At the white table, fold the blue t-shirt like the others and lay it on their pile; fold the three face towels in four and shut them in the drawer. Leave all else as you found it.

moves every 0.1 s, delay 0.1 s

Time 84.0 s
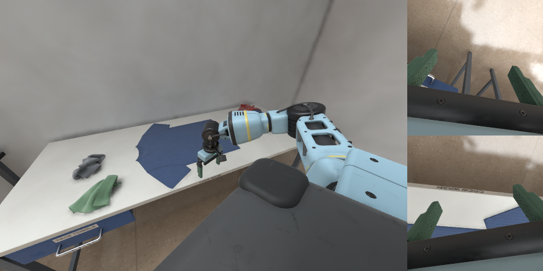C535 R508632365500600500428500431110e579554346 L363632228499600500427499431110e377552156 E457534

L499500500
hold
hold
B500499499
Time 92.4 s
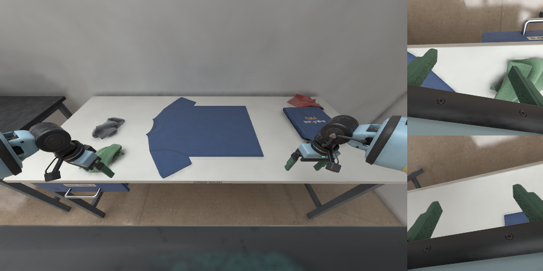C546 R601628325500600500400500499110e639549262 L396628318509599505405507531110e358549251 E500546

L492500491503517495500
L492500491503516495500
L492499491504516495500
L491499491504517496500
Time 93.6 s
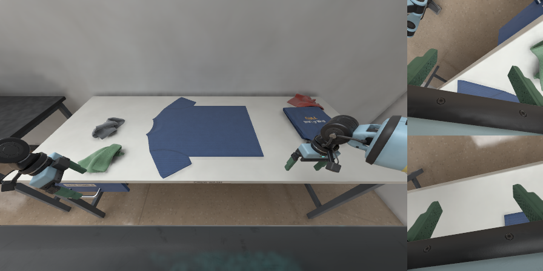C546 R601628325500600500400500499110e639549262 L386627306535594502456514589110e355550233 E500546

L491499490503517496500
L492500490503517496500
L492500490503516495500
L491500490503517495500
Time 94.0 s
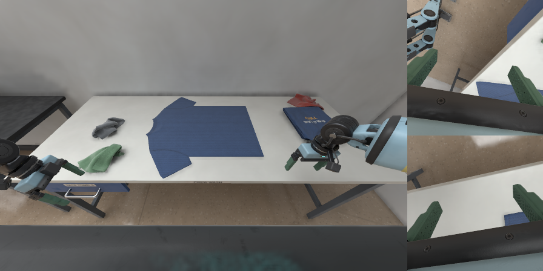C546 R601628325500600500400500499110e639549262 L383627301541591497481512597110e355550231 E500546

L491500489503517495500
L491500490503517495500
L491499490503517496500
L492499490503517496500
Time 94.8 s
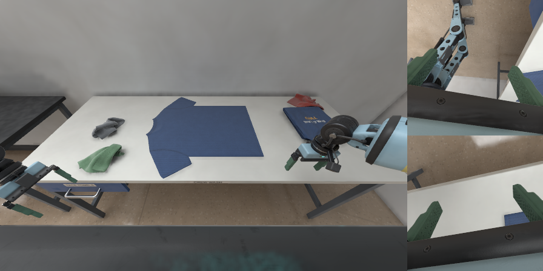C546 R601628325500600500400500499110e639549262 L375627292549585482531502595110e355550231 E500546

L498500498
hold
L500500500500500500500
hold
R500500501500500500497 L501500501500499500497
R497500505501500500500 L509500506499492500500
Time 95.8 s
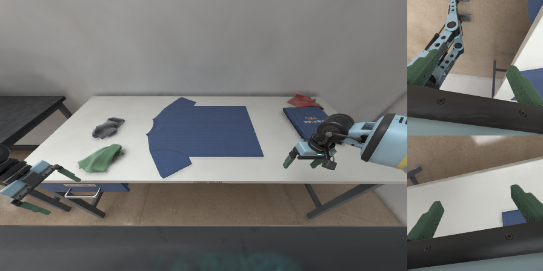C546 R599628328500600502400500499104e638549265 L380627295550585487520503598104e355550231 E500546

R493499511502500500496 L522500513498482501496
R493500511502500500500 L522499513498482501500
R493500511502500500497 L522499513498482501497
R494500511502500500500 L522500513498483502500
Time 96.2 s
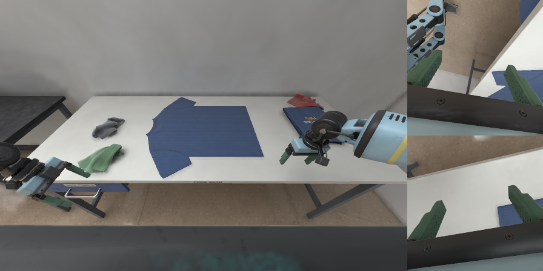C546 R596628332500600504400500499097e636550268 L390627301550586498494506600097e355550231 E500546

R493500511502500500497 L522500513498483502497
R494500511502500500500 L521500513498482501500
R493500511502500500497 L521500513498482501497
R494500511 L521500513498482501500
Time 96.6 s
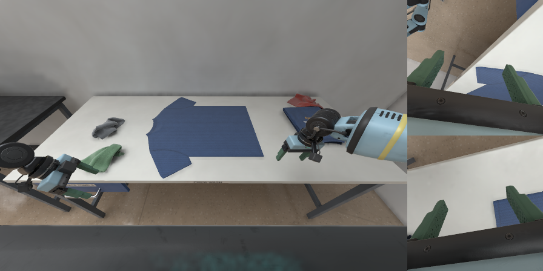C546 R593627338500600508400500499088e633550273 L400627307547588509465509593088e355551233 E500546

R494500511502500500497 L521499513498482502497
R493499511 L521500513498482502500
R494499511502500500497 L521500512498482501497
R494500511502500500500 L521500512498483501500
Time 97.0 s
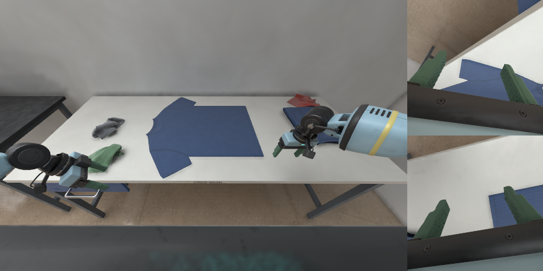C546 R590627342500600510400500499085e631550275 L408627312541590517444510582085e355551237 E500546

R493500511502500500496 L521499512498482501497
R493499511502500500500 L521500512498482502500
R494499511502500500497 L520500512498482502496e506499523
R494500511502500500500 L520500512498482501500
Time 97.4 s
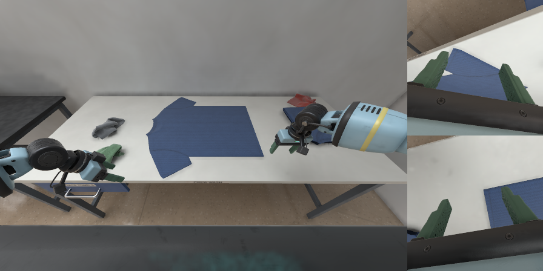C546 R587627347500599513400500499075e628551279 L418627318532591525422510562075e357552247 E500546

R494500511502500500497 L520499512498482501497
R493500511502500500500 L521501511497482501500
R493500511502500501497 L521500512497482502497
R493500511502500501500 L520500512498483502500
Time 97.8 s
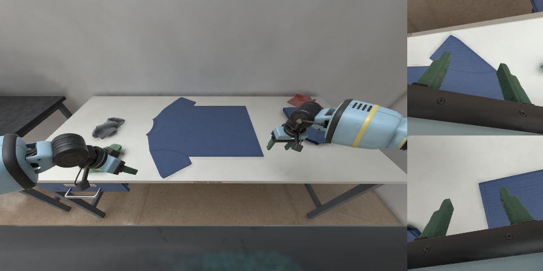C546 R585627351500599515400500499072e626551282 L425627323524593529410510542072e360553255 E500546

R494500511502501500497 L520500511498483502497
R494500511502501500500e493497508 L520500511498482501500
R494500511502500500497 L521500511498482501497
R494499511502499500500 L521500511498482502500
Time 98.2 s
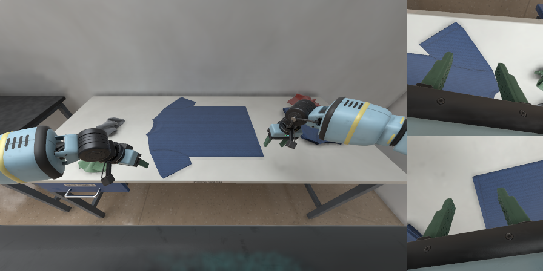C546 R582627356500598518400500500066e623551285 L434627328514594531402509517066e366554268 E500546

R493499511502500500497 L520500511498482502497e523501530
R494500511502500500500 L520500511498482501500
R493500511502500500496 L520500511498483501496
R493499511502500500500 L521500510497483501500
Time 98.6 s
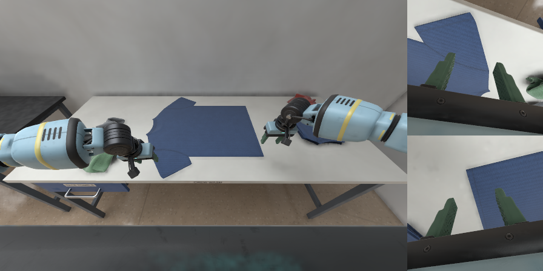C546 R579627361500598521400500499060e620551288 L443627332503595531401506490060e375555280 E500546

R494499511502500500497 L521500510497483502497
R494500511502500500500 L520500510498482502500
R494500510502500500497 L520500510498482502497
R493500510502500500500 L521500510498483501500e530501520
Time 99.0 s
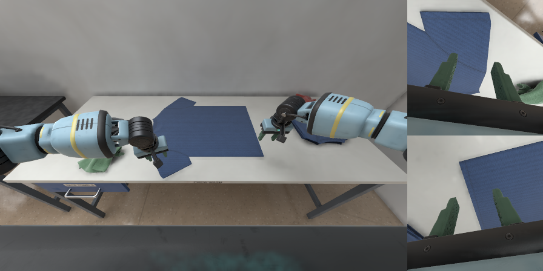C546 R577627366500597523400500499053e617552290 L451627337493596526407503464053e387557291 E500546

R494500510502500500500 L520500509498484501500
R496500507 L512499505499490501500
hold
hold
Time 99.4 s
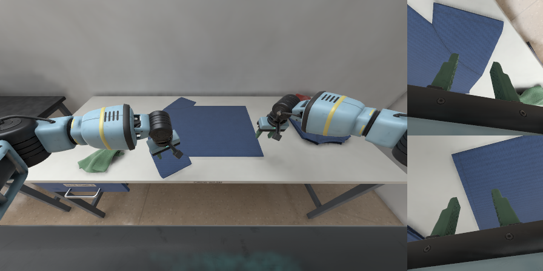C546 R574627369500597526400500499050e614552293 L459627341486597521416500445050e398558298 E500546

hold
R501501500 L500501500500500500500
R501510499499500500500e503511501 L501509500499500500500e499519501
R501521498498500500500e506525503 L500520498498500500500e497542502
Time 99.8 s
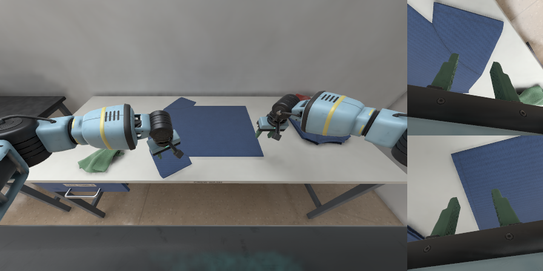C546 R574627370500597526400500499050e614552293 L459627341486597522417500445050e398558298 E500546

R500530497e510536505 L499529497497500500500e495558502
R500528500500500500500e511538504 L499528500e496560502
R500524500e510537503 L500525500e498555501
R500519501e508532503 L500520500e499547502
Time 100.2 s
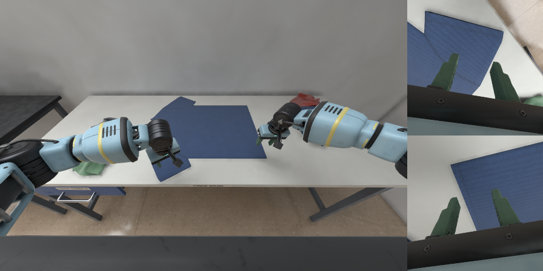C546 R574631360500597523400500499050e617558286 L459630331486597518417498445050e397572290 E500546

R501516501e508529502 L500517501e500543502
R500516501e507530502 L500518501501500501500e502543501
R500516501501500500500e506531501 L500518501e503543500
R500515502e505530501 L501516501501500500500e504543499
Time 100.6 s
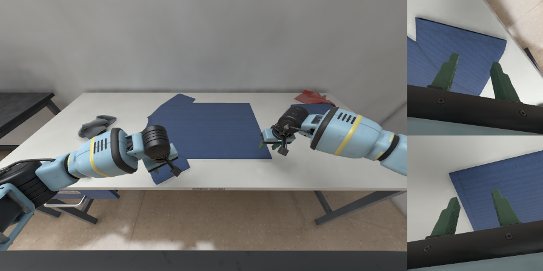C546 R574628352499597523400500499050e621561279 L459628323486597519417499445050e397581282 E500546

R500513502501500500500e504529501 L500514501501500500500e506544498
R500506502e504525500 L500508502502500500500e508540497
R501500501501500500500e502515499 L500502501e508526496
R500497501 L500498501e505510498
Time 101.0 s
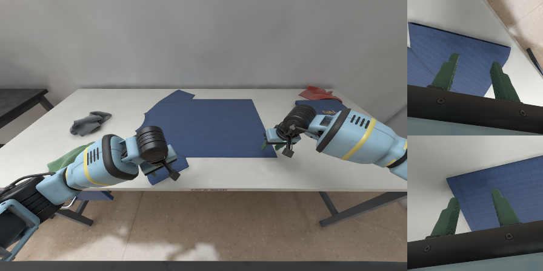C546 R574623347499597525400500499050e623562274 L459623318486597521417500445050e399588276 E500546

Le502502499
hold
hold
R500508499 L501507499e497496500
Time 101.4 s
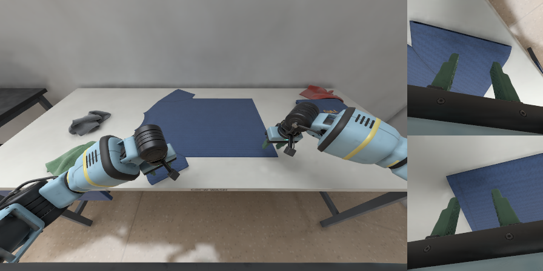C546 R574621347499597526400500499050e623563273 L459621319486597522417500445050e400590275 E500546

R500515500 L501514498e494493501
R500518500 L500516499e493492501
R500517500500500499500 L500516499e494493501
R500515500 L500515498e497497499
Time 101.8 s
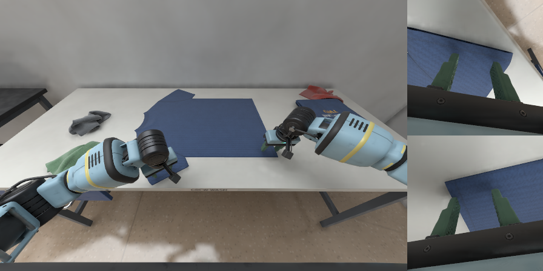C546 R574626347499597525400500499050e622565273 L459626318486597521417500445050e398588276 E500546

R501515499 L500515498e499503497
R501509500 L500510499
hold
hold
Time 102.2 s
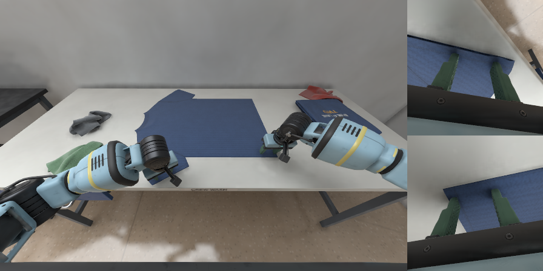C546 R574630348500596526400501499050e621567274 L459630319486596522417500445050e398588276 E500546

R501506500 L500506499
R501505500500500501495 L500504499499500500495
hold
hold
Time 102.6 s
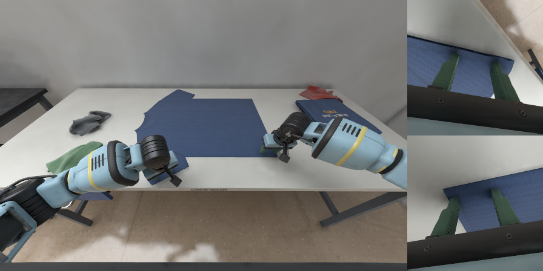C546 R574630348500596526400501499050e622567274 L459630318485597522417500445045e398588276 E500546

R500505499499500500500
R500505499499500500495 L501504500500500500495
hold
R500505500499500501494 L500504500499500500494
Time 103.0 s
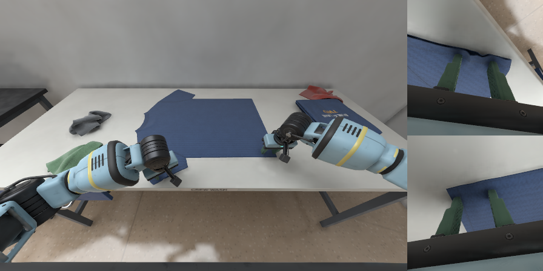C546 R575630348501596527400501499040e622567273 L459630318485596522417500445041e398588276 E500546

hold
R500505500500500500495 L500504500500501500495
hold
R500505499499500501495 L500504500500500500495
